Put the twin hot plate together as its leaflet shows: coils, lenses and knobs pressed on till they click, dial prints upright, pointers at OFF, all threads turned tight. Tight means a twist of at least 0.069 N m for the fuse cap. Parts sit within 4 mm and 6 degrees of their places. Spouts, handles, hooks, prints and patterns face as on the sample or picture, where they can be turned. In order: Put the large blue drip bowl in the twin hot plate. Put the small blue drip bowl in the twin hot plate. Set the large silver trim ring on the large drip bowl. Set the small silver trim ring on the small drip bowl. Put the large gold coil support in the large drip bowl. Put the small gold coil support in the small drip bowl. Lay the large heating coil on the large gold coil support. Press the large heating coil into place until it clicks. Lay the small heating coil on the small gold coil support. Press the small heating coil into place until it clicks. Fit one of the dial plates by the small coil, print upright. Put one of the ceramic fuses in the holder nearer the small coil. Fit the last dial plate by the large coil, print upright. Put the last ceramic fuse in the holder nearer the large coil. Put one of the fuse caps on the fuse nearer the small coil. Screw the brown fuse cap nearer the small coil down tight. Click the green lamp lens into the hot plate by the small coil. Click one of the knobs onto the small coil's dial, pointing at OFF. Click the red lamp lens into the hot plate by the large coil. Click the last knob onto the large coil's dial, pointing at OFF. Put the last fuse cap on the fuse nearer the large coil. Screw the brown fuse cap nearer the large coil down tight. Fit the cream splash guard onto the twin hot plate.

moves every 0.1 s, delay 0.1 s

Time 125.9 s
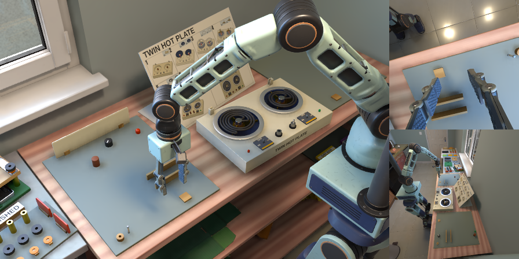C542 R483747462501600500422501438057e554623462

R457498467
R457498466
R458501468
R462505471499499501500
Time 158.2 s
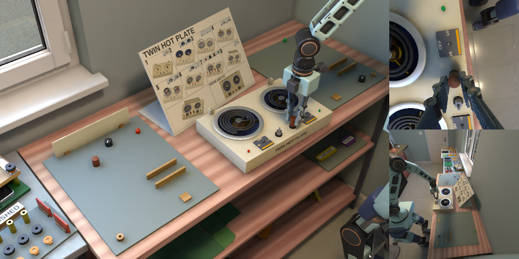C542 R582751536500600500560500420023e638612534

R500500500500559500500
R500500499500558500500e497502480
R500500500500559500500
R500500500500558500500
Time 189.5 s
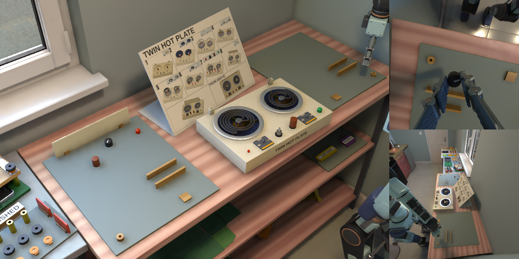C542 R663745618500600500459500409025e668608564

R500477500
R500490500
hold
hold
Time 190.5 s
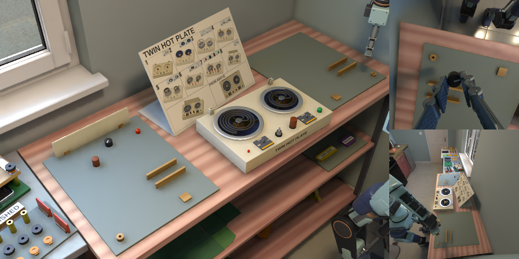C542 R663737618500600500459500409025e671604556

B500510500
B500512500
B500514500
B500515500
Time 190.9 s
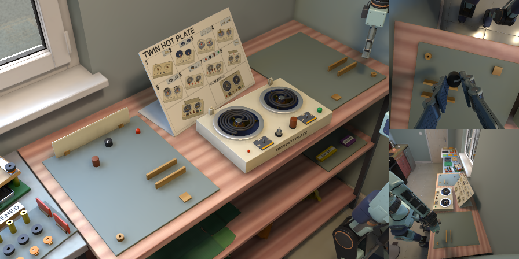C542 R659737615500600500459500409025e667604554

B500517500
B500518500
B499520500
B499522500
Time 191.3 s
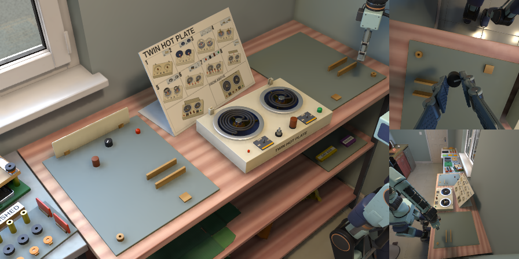C542 R653737610500600500459500409025e662604549

R500500500 B500524500
B500525500
B500526500
B500528500
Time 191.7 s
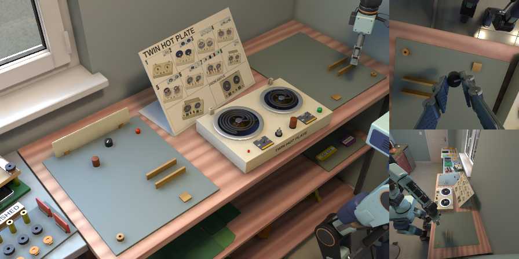C542 R645737603501600500459500409025e654604543

B500530500
B499531500
B499531500
B500532500
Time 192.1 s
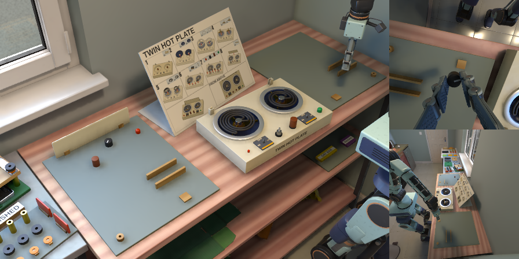C542 R635737595501600500459500409025e644604535

B500534501
B500536501
B499537500
B500537500
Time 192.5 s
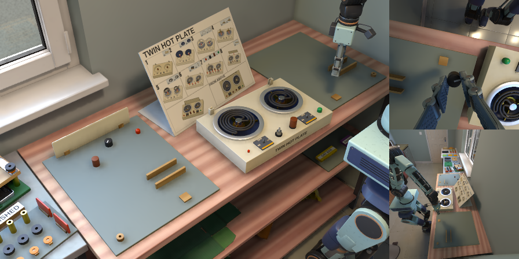C542 R624737585500600500459500409025e633604525

B500537500
B500538500
B499539500
B499539500
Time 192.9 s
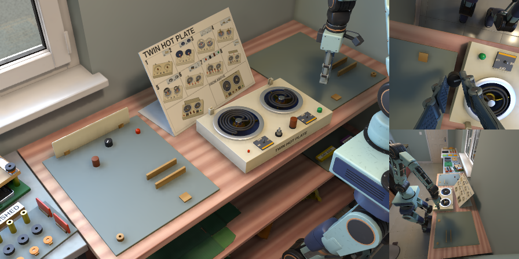C542 R611737575500600500459500409025e620604515

B500541500
B500542500
B500541500
B499541500
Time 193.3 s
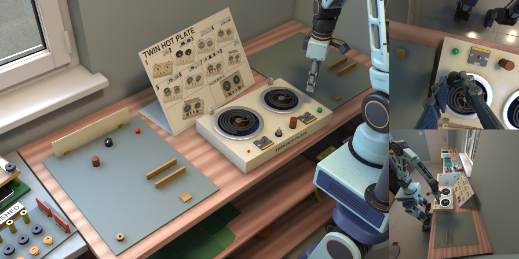C542 R597737563501600500459500409025e607604504

B499541500
B499541500
B500541500
B500541500
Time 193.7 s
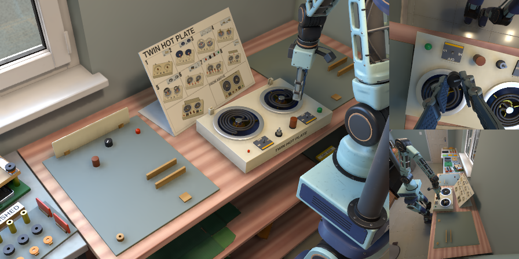C542 R584737552500600500459500409025e594604492

B500540501
B500540501
B500540500
B499539500
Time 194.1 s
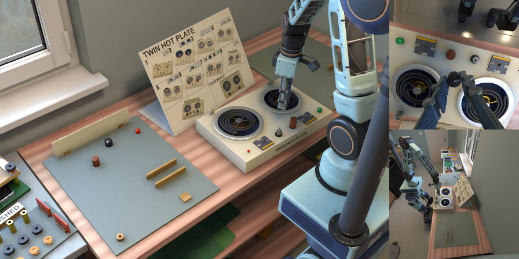C542 R570737541500600500459500409025e580604481

B499539500
B500538500
B500538500
B500537500
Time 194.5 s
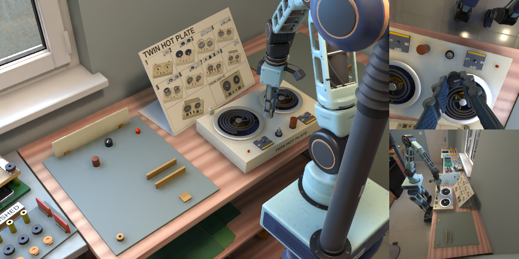C542 R558737530500600500459500409025e567604470

B499536500
B499535500
B500534500
B500532500
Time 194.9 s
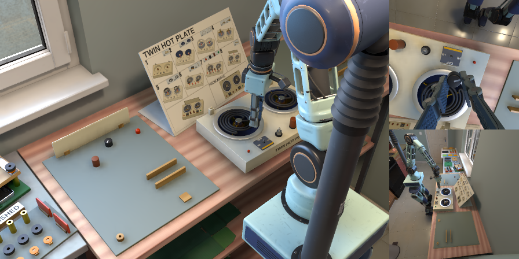C542 R546737520500600500459500409025e555604460

B500531500
B500530500
B500529500
B499527500
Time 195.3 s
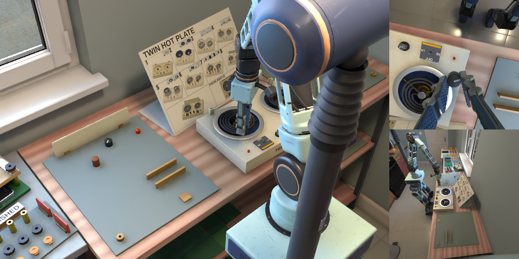C542 R536737512500600500459500409025e544604451

B499526500
B500524500
B500523500
B500521500
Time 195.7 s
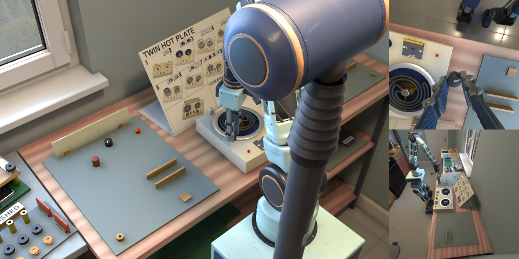C542 R528737505500600500459500409025e536604444

B500520500
B500518500
B500516500
B500515500
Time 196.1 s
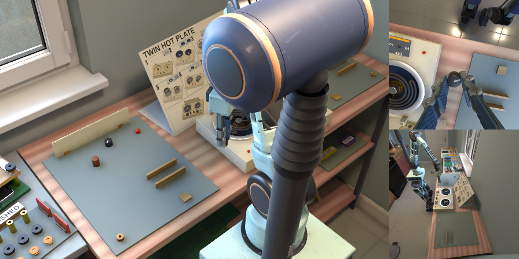C542 R520737499501600500459500409025e529604438

B500513500
B499511500
B499509500
B500507500
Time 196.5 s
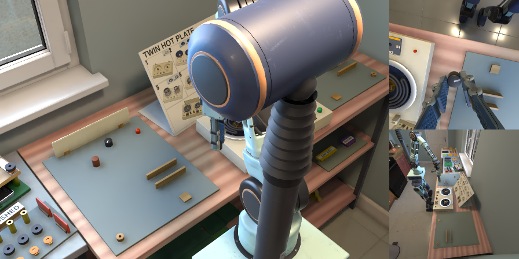C542 R517737496501600500459500409025e525604434

B500505501
B500503500
hold
hold
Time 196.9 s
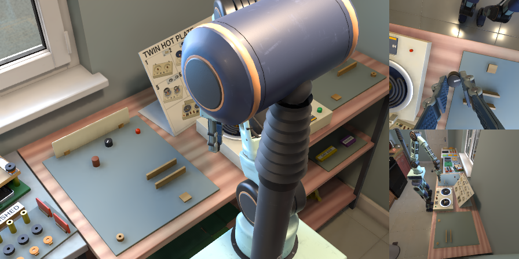C542 R515737494501600500459500409025e523604433

hold
hold
R508500505500506500500
R518501512500513500500
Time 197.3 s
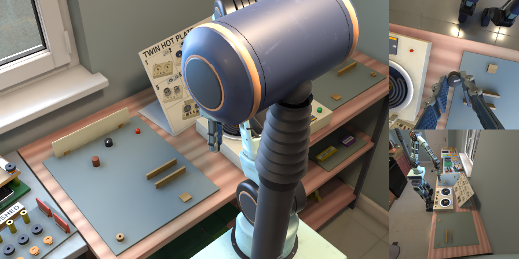C542 R515737494500600500459500409025e523604433

R530502521500522500500
R539502527500530500500
R544502530500533500500
R545502531500534500500
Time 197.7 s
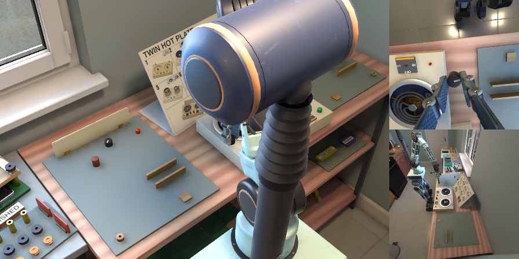C542 R529738504500600499429499430025e524606439

R546502532501535500500
R545502531501534499500
R545502530501534499500
R544502531501534499500
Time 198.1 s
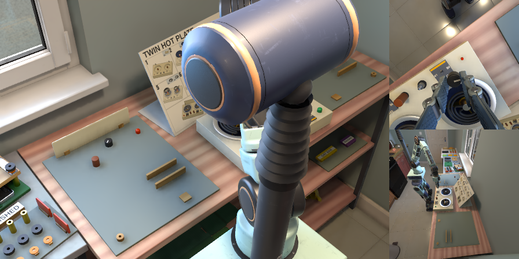C542 R549739517500600499403500474025e526613451

R546502532501534500500
R545502531500533500500
R545502530500533500500e510528530
R544502530501534499500
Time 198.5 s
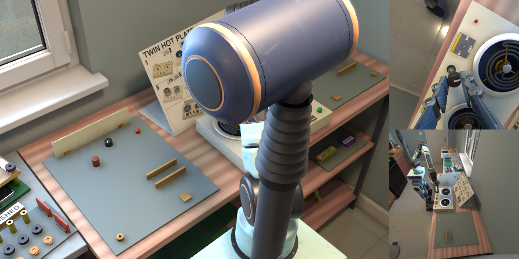C542 R569740530500600498403500525025e530623464

R545502531501534499500
R544503530501533500500
R540508527501530500500
R531512522501524499500
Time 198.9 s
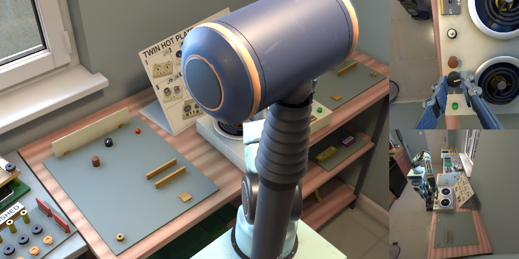C542 R585740542500600498424501564025e538637477

R517515513501514499500
R506515504
R500509500
hold
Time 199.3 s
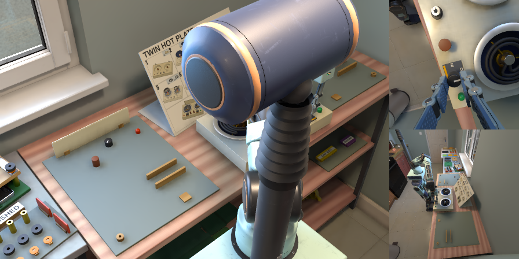C542 R594747548500600499440501580025e545647482

hold
hold
R500505500
R500510500500499500500
R501512500
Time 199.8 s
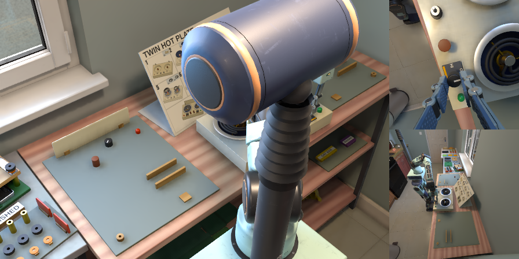C542 R594748548500600499440501580025e544647482

R501511500
R500512500
R499513500
R500514500
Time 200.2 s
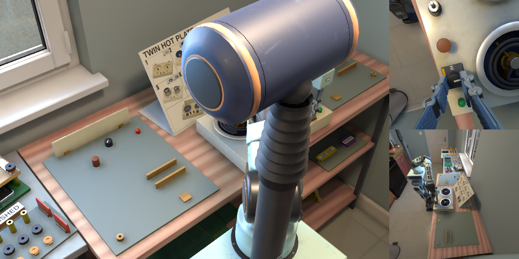C542 R594753548500600499439501580025e545650483

R500518500
R500519500500500500500
hold
hold
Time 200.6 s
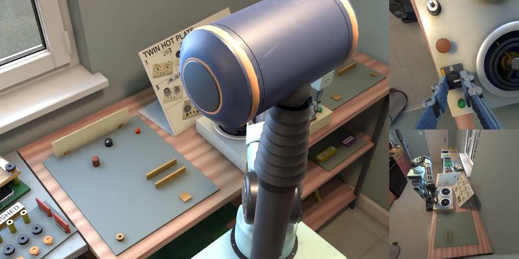C542 R594753548501600500439500580025e545650484

R500514500
R500508500
R500502500
R500496500
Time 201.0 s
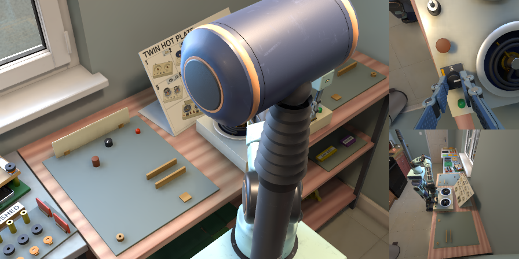C542 R594753548500600500439500580025e545650483

R500495500
hold
hold
R500495500500500500510
R500495500500500500507
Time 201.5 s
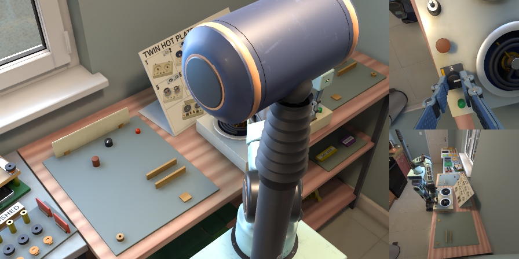C542 R594753548500600500439501580025e545649483

hold
hold
hold
hold
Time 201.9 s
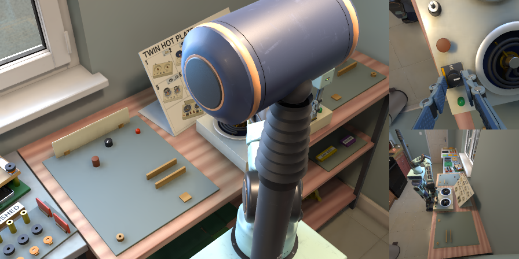C542 R594752548501600500439501580033e545649483

hold
R499490499
R496480499500499500500e494491496
R483473498500494500500
